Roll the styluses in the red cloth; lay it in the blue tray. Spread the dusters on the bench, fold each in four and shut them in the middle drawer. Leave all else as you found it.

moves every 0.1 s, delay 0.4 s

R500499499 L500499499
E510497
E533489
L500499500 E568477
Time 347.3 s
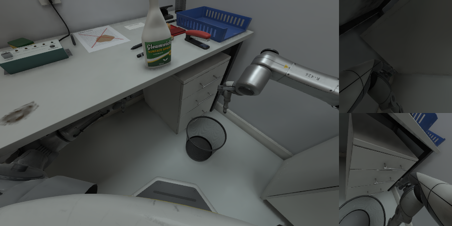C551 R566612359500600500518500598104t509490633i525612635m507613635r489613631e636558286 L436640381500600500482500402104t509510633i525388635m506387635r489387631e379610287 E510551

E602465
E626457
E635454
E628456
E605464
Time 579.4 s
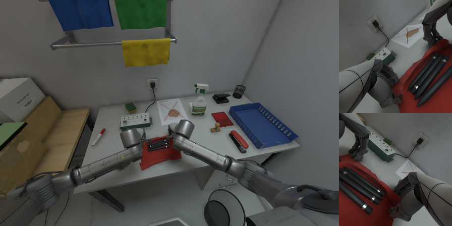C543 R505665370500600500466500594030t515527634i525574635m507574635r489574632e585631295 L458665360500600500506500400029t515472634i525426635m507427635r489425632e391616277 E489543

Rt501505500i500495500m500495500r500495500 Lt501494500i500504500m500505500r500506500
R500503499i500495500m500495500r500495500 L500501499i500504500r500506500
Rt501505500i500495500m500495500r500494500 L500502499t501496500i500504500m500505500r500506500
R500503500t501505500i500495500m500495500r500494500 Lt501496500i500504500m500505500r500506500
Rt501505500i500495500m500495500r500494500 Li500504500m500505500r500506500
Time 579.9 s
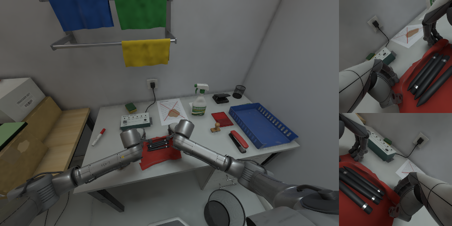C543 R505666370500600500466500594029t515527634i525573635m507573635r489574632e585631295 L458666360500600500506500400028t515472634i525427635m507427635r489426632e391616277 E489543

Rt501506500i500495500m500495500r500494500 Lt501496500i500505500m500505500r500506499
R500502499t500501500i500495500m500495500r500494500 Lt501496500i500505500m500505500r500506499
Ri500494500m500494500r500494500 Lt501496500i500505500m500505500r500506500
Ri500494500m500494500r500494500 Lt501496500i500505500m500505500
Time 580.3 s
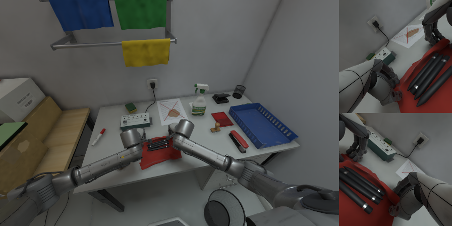C543 R505665370500600500466500594020t515530634i525567636m507567636r489566632e585631296 L458666360500600500506500400017t516466634i525431635m507434635r489434632e391616277 E489543

Ri500494500m500494500r500494500 L500501499t501496500i500505500m500505500r500505500
R501503499i500494499m500494500r500494500 Lt501495500i500505500m500505500r500505500
Rt501504499m500499499 Lt501494500i500506500m500505500
Rt502517496i498492497m499496498 L500502499t501493500i500506500m500505500
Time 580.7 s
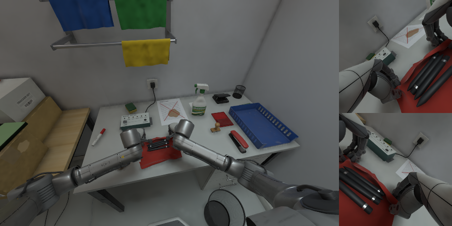C543 R505665370500600500466500594012t515532635i525560636m507560636r489559632e585631295 L458665360500600500506500400007t517461634i525437635m507440635r489442631e391616277 E489543

Rt503527491i497488495m499494496 Lt501492499i500507499m500503499
R500502500t503530488i496486493m499492496 L500502499t501491497i499505498m500504498
Rt503527489i496485493m500492496 Lt503478493i497511496m499508497
R500503500t503527489 Lt504468486i495516493m499511495
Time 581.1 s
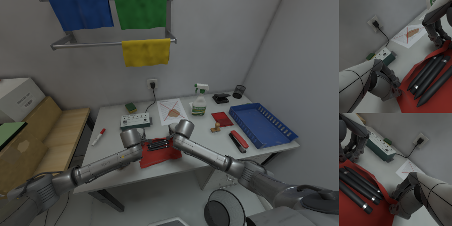C543 R505665370500600500466500594005t516532634i525553635m507554636r489552632e585631295 L458665360500600500506500400000t517460635i525442636m507444636r489448632e391616277 E489543

Rt503527489i496484493 L500501498t505463483i495518492m499512494
Rt503527489i498482492m499492497 Lt505464484
Rt503527488m499492496 Lt505464484
Rt503528488 Lt505464484
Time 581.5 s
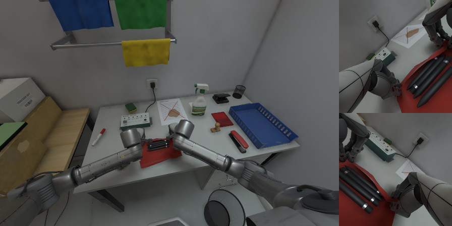C543 R505666370500600500466500594000t517539633i525553635m506552634r489551632e585631295 L458665360500600500506500400000t517459636i526446636m507446636r489448632e392616277 E489543

Rt503528488m499491496 Lt505464484
Rt503528488 Lt505464483
Rt503528488 Lt505464483
Rt503528488 Lt505464483
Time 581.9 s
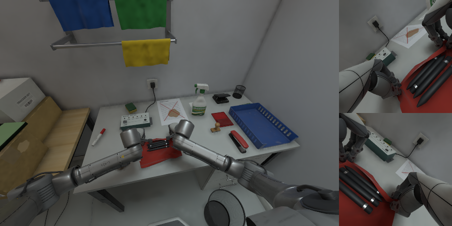C543 R505666370500600500466500594000t517540633i526552635m507552635r489551632e585631295 L458665360500600500506500400000t517458636i525445636m509447636r489448632e392616277 E489543

R501501499t503528488 L500500500t505464483
R501497501t503529488 L499497503t505464483
R500493504499500500500t503529488 L499493505t505464483
R500490506t503529488 L499490506t505464483
R499490507t503529488 L499490507500500499500t505464484
R499494508t503529488 L498494509t505464484
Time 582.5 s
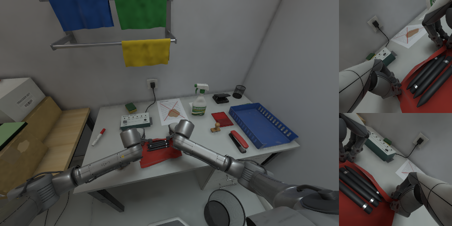C543 R505665370500600500466500594000t517540633i527552635m507552635r489551632e585631295 L458665360500600500506500400000t517458636i525445636m509447636r489448632e391616277 E489543

R499497510t503529488 L498497510t505464483
R499499511t503529487 L498499511t505464483
R499499511t503529487m498490495 L498499511t505464483
R499499511t503529487 L499499511t505464484
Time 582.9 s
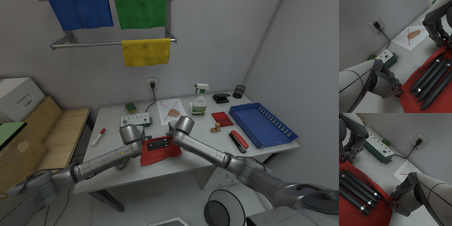C543 R505662373500600499466501594000t517540634i527552635m507552636r489551632e584629297 L457662363500600500506500400000t517458636i525445636m509447636r489448632e391615278 E489543

R499498511t503529487 L499499511501500500500t505464484
R499499511t503529487 L498499511t505464484
R499499511t503529487 L497499510t505464483
R499499511t503529487r500501500 L498499510t505464483
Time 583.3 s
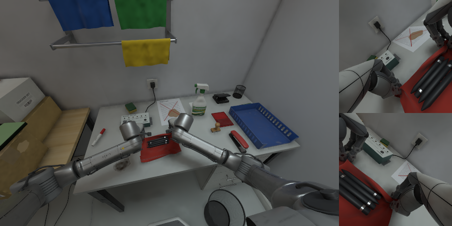C543 R505662377500600499466501594000t517541634i527552635m505551635r489551632e583628300 L456662368500600499506499400000t517458636i525445636m509447636r489448632e393613281 E489543

R498499511t503529487 L498499511t505464484
R499499510t503529487 L498499511t505464484e504494509
R499499510t503529487 L498499511t505464484
R499499511t503529487 L499499511t505464484
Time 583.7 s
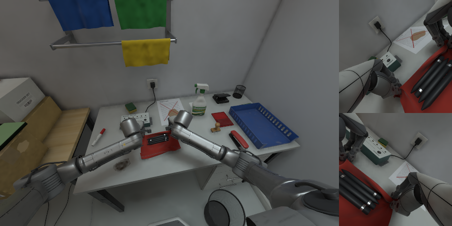C543 R504662382500600499466501594000t517541634i527552635m503550635r489550632e581626303 L456662372500600500506500400000t517458636i525444636m509447636r489448632e394612283 E489543

R499499509t503529487 L499499509t505464484
R500499505t503529487 L499498505t505464483
Rt503529487 Lt505464483
Rt503529487 Lt505464484
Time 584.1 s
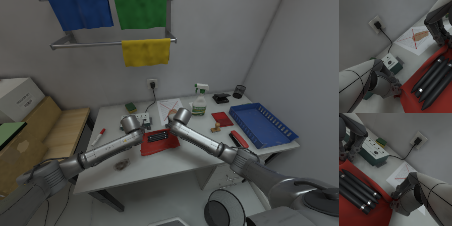C543 R504662387500600499466501594000t517541634i527552635m503550635r489550631e579625306 L455662377500600500506500400000t517458636i525444636m509446636r489448632e395610286 E489543

Rt503529487 Lt505464484
Rt503529487 Lt505464484
Rt503529487 Lt505464484
R500498499t503529487 L500498498t505464484
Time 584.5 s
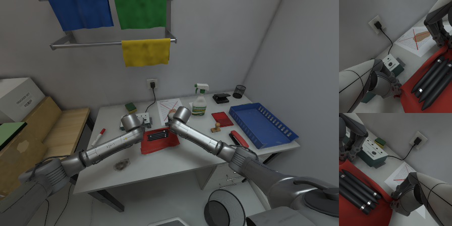C543 R503662389500600499466501594000t517541634i527552635m503550635r489550631e578624307 L455662379500600500506500400000t517458636i525444636m509446636r489448632e396610287 E489543

R500495497t503529487 L500496497t505464483
R501493496t503529487 L500493496t505464483
R501492496t503529487 L500492496t505464484
R501492496t503529487 L501491496t505464484
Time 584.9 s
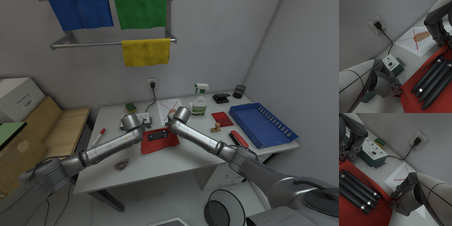C543 R503662389500600499466500594000t517541634i527552635m503550635r489550631e578624307 L455662379500600500506500400000t517458636i525444636m509446636r489448632e396610287 E489543

R501491496t503529487 L501492496t505464484
R501492495t503529487 L501493495t505464484
R501494493501501500500t503529487 L501494493501500500500t505464483
R502496491502501500500t503529487 L502495491502500500500t505464483
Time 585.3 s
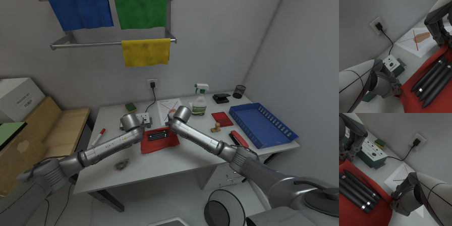C543 R504660388500600500466500594000t517541634i527552635m503550635r489550631e579624307 L455660378500600500507500400000t517458636i525444636m509446636r489448632e395609287 E489543

R502496490502500501500t503529487 L502497490502500500500t505464484
R502496490502500501500t503529487 L502497489502500501500t505464484
R502497490502500501500t503529487 L501497490502500501500t505464484
R502499490502500501500t503529487e507502495 L502498490502500500500t505464483
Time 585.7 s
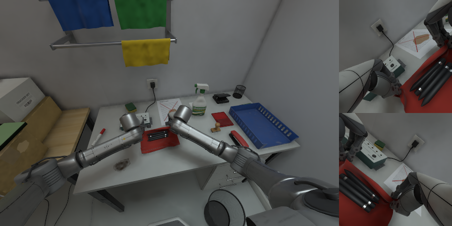C543 R504657386500600500467499594000t517541634i527552635m503550635r489550631e579624306 L455657376501600501507501400000t517458636i525444636m509446636r489448632e395609286 E489543

R502500491502500500500t503529487 L502500491502500500500t505464483
R502501492502500500500t503529487 L502502491502500500500t505464484
R501502492t503529487 L501503492502500500500t505464484
R502503491502500501500t503529487 L501503492t505464484e498502496
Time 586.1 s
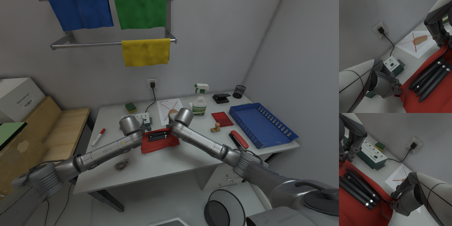C543 R505656382498600503467496594000t517541634i527552635m503550635r489550631e582626303 L456656373500600504507504400000t517458636i525444636m509446636r489448632e393611284 E489543

R501503491t503529487 L502502492502500500500t505464483e498501496
R502502493t503529487 L502501493t505464483
Rt503529487 L501501495t505464484
Rt503529487 Lt505464484
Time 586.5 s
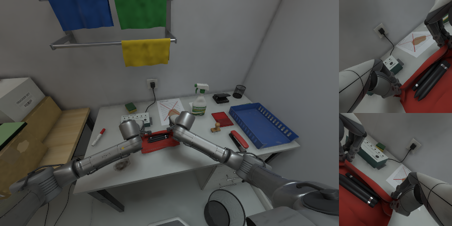C543 R505657379498600506467494594000t517541634i527552635m503550635r489550631e584627301 L457657369500600507507507400000t517458636i525444636m509446636r489448632e392613281 E489543

R500499499t503529487 Lt505464484
R500499499501500500500t503529487 Lt505464483
Rt503529487 Lt505464483
Rt503529487 Lt505464484
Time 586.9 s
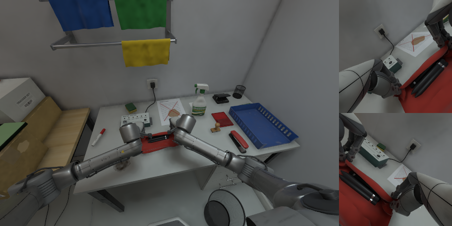C543 R506658377497600507467492594000t517541634i527552635m503550635r489550631e585628298 L457658368500600509507509401000t517458636i525444636m509446636r489448632e392614280 E489543

R500499498t503529487 L500499497t505464484
R501500494501500501500t503529487 L500501494502500500500t505464484
R502501490502500501500t503529487 L501502491t505464483
R502502489502500501500t503529487 L502502489503500500500t505464483
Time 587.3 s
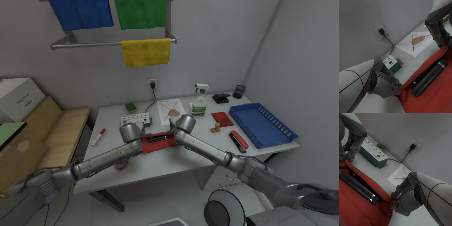C543 R506658377497600508467492594000t517541634i527552635m503550635r489550631e585629298 L457658368500600508507508401000t517458636i525444636m509446636r489448632e392614279 E489543

R502502489502500501500t503529487 L502501489t505464484
R502502489503500501500t503529487 L502502489503500501500t505464484
R503503489t503529487 L502502490t505464484
R502503490502499500500t503529487 L502503490502500500500t505464483
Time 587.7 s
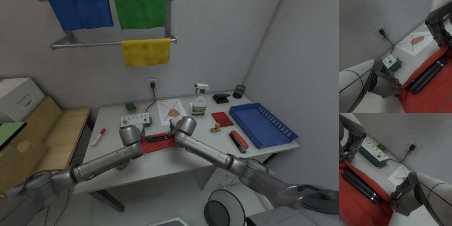C543 R506659375497599509467490594000t517541634i527552635m503550635r489550631e586629296 L458659365500599510507510401000t517458636i525444636m509446636r489448632e391615278 E489543

R502505491502499500500t503529487 L502505490502500500500t505464483
R502505491502500501500t503529487 L501506490t505464483
R502505491t503529487 L502505491502500500500t505464484
R502505491501500501500t503529487 L501505491t505464484
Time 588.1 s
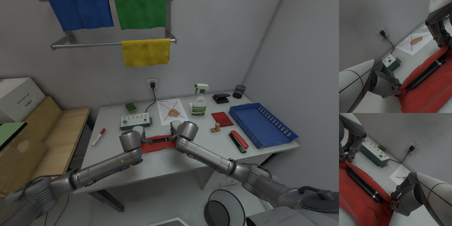C543 R507660371495599513467487594000t517541634i527552635m503550635r489550631e588632291 L459660362499599514507514401000t517458636i525444636m509446636r489448632e391618274 E489543

R501504492t503529487 L501504492501500500500t505464484
R501502495501500500500t503529487 L500502496501500500500t505464483
R501501498t503529487 Lt505464483
Rt503529487 Lt505464483
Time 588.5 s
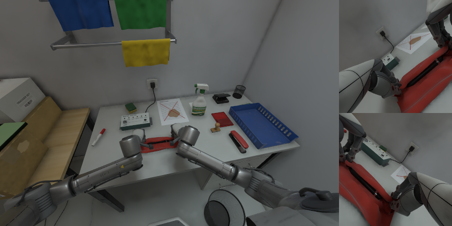C543 R508662368495599515467484593000t517541634i527552635m503550635r489550631e589633287 L459662358499599516507516402000t517458636i525444636m509446636r489448632e391620271 E489543

Rt503529487 Lt505464484
Rt503529487 Lt505464484
Rt503529487 Lt505464484
R500498501t503529487 L499498501499500500500t505464483
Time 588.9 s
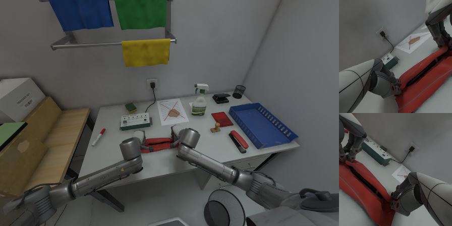C543 R508663367494599516467483593000t517541634i527552635m503550635r489550631e590634285 L460663357499598517507517402000t517458636i525444636m509446636r489448632e391621269 E489543

R499495505498500499500t503529487 L498495505497500500500t505464483
R499491509496500498500t503529487 L498491509496500500500t505464483e498489515
R498489511495500498500t503529487 L498489511496500500500t505464484
R498490512495500498500t503529487 L498490511495500500500t505464484
R497494512496500498500t503529487 L497493512495500500500t505464484
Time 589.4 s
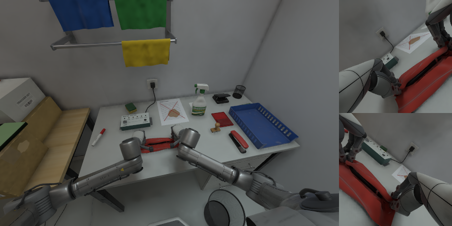C543 R508663367494599516467483593000t517541634i527552635m503550635r489550631e590634285 L460663357500599517507517402000t517458636i525444636m509446636r489448632e391621269 E489543

R497497513496500498500t503529487 L497497512495500500500t505464484
R497498513496500499500t503529487 L497499513495500500500t505464483
R497498514495500499500t503529487 L497498514495500499500t505464483
R497499514495500498500t503529487 L497498514496500499500t505464484
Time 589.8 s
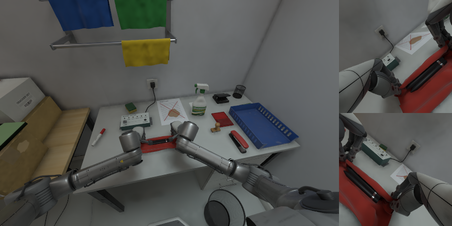C543 R507660371497599509467490594000t517541634i527552635m503550635r489550631e588631292 L459659361500599511507511401000t517458636i525444636m509446636r489448632e391617275 E489543

R497500514496500498500t503529487e492490518 L497500513497500500500t505464484
R497503512t503529487 L497503513498500500500t505464484
R498506512t503529487 L497506512t505464484
R497507512t503529487 L498507512t505464484
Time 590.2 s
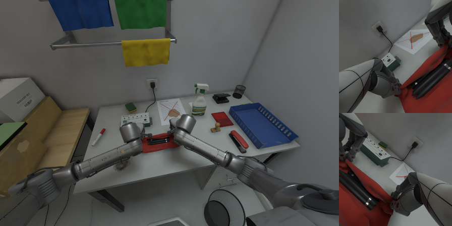C543 R506659376499600503467497594000t517541634i527552635m503550635r489550631e584628298 L457659366500600503507503400000t517458636i525444636m509446636r489448632e392614280 E489543

R498508512t503529487 L497508512t505464484
R498508511t503529487 L497508512t505464484
R498507510t503527488i493485493m502493495r500502500 L498507509t504466485i496519492m497510495
R498504506t501516494i496495497m503501499r500503499 L499504505t502480491i498509496m497502497r500494500
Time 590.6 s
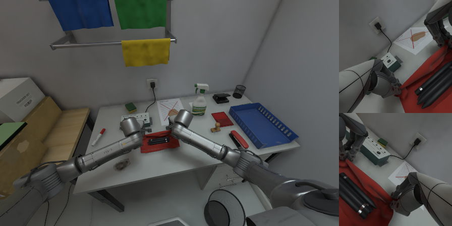C543 R505661382501600499466501594000t517541634i527552635m503550635r489550631e581626304 L456661372500600499507499400000t517458636i525444636m509446636r489448632e394612284 E489543

R499502502t499500499i498508500m503512500r500514501 L499503502t500500497i500495499m499491499r500486501e501497503
R500501500t499492500i498515500m502516500r500516501 Lt499510499i501488500m499491498r500484500
R500501501t498489501i498513499m501516500r500512500 L499501501t498511499i500486499m500487500
R499501505t498490501i499511500m500509500r500507500 L499501504i500489499m499491500
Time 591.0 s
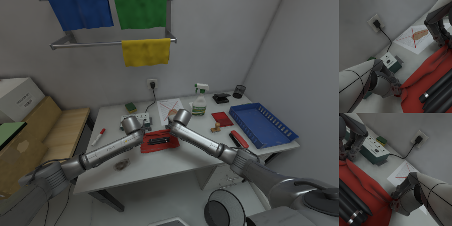C543 R504664387501600499466501594000t517541634i527552635m504550635r489551631e579625305 L455664377500600500507500400000t517458636i524444636m509446636r489448632e397612285 E489543

R498500507i500504500 L498500508t499503500i500496500
R499500509m500500501 L498499509r500499500
R499500509t500499501 L497500511
R498500510i500499500m500499500 L496500513i500501500m500491503
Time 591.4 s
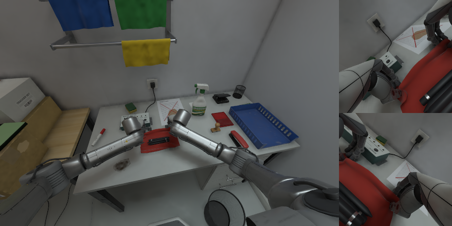C543 R504666388500600499466501594013t516536633i525565635m507566635r488566631e578625306 L455665378500600500507500400013t516465634i525435636m507437635r489433632e397611286 E489543

R499497509t499496500i500504500m500504499r500505500 L495496512t500501500i500499500m501486504r500498500
R504488504t499496500m500505500 L492487508t499505500i500496500m501480505r500494500
R509478500 L489477504m500477504r499492500
R511473497t500500499 L489474498m500478503r499490501
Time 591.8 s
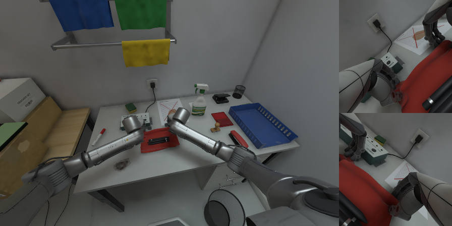C543 R503665392501600499467501594023t515530634i525569635m507569636r488569632e576624309 L455665381500600501507501400016t516468634i525430636m506442632r489431632e398611288 E489543

R511473493t500501500 L490473493t500501500m500477503r499488501
R511477485 L495476484m500481502r500495501
R511480479t500501500e517498496 L498479476m500501500r501500500e484493494
R511482476 L500481473m500511499r501503500
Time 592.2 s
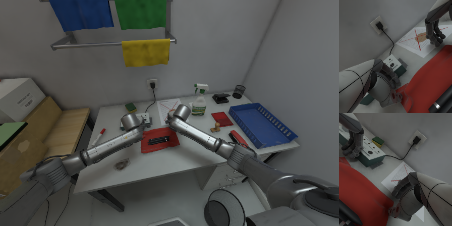C543 R504661394500600499467501594031t515526635i525573635m507574635r488574632e577622310 L453661382500600502507502400024t515471634i525427636m507436634r489432630e396609288 E489543

R511482477 L499483473m500512499r500503500
R511484477 L499484474
R509486480 L499486477
R505492488 L500491487m500501500
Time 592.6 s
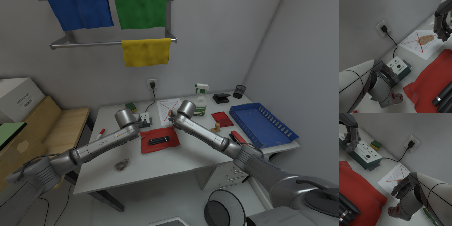C543 R509652388500600500467500594030t515527635i525573635m507574636r488574632e584621308 L450651376501600501507501400036t515473634i525427636m507414636r488423631e390606286 E489543

L500497495
R500500499
hold
R498502495500501500500t500503500i500499501m500497500r500497500 L502502496t501497500i500504500m500503500r500503500
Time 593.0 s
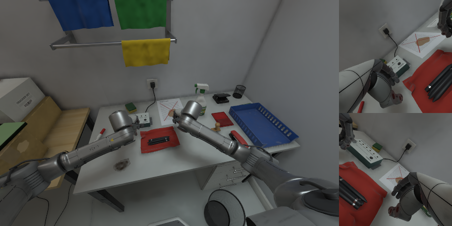C543 R513645380500600500467500594029t515528634i525573635m507574636r488574632e590621305 L450645367500600501507501400030t515473634i525427636m507426635r489426631e385605282 E489543

R495511487500502500500t501505500i500496500m500494499r500494500 L508511490500498500500t501495500i500506500m500505500r500505500
R493520480500504500500m500494500 L512520485500496500500t501495500i500506500m500505500r500505500
R492524477500505500500t501504500i500494500m500495500r500495500 L514524483500495500500t501495500i500505500m500505500r500505500
R491524477500505500500t501503500m500497500 L514524484500495500500t500498499i500502499m500501499
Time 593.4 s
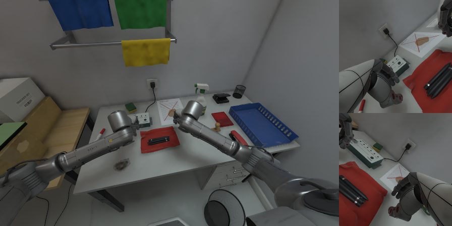C543 R514645378500600499467501594029t515528634i525573635m507574636r488574632e590621305 L450644366500600500507500400030t515472634i525427636m507426635r489426631e384605282 E489543

R491524476500505500500t500505499i500498499m500499499 L514524484500495500500t501492498i500505498m500503499e513516493
R492521480500504500500t500499500i500499500m500499500 L511522486500496500500t500499500i501500500m500502500e511513494
R496516488t499500500i500499500 L507516491t500498500i500502500m500501500e507509496
R499512495t500505499i499496500m500498500 L502512496t500494498i499504499m500502499
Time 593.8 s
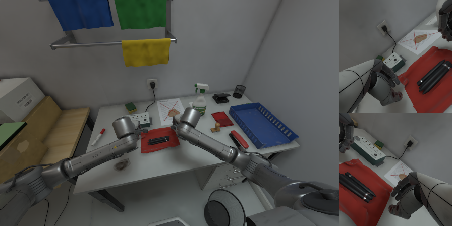C543 R511651372500600499471501596019t516533634i525569635m507568635r488568632e588626299 L454651361501600500511500401018t516467634i525433636m507432635r489432631e388611279 E489543

R500509499t501512497i499493498m500497499 L500509499t500501500i500499500m500500501
R500509500t500500501i500501500m500501500 L500509500t499503501m500500501
R500509500 L500508499
R500507499t499493502m500502501 L500507499
